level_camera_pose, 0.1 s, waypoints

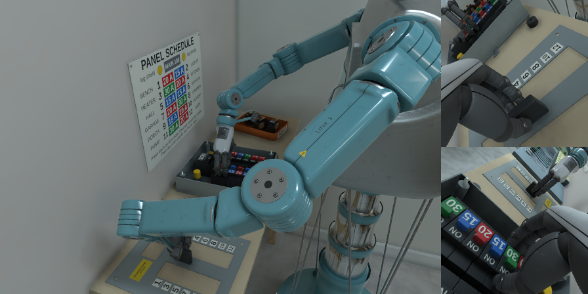R -2 563 812, 1 100 1, -35 1 -94, 39, tips 15 19 124, 24 73 125, 6 73 125. L -119 604 513, 0 100 0, -39 0 -92, 14, tips 16 -31 125, 24 -60 126, 6 -60 126. Base. Camera 631, -2 51 86, 100 3 0
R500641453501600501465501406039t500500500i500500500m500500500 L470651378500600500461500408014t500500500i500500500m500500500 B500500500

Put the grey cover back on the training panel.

R500641453500600500465500406043t500497500i500502500m500502500 L470651378500600500461500408000t500497500i500507500m500506500
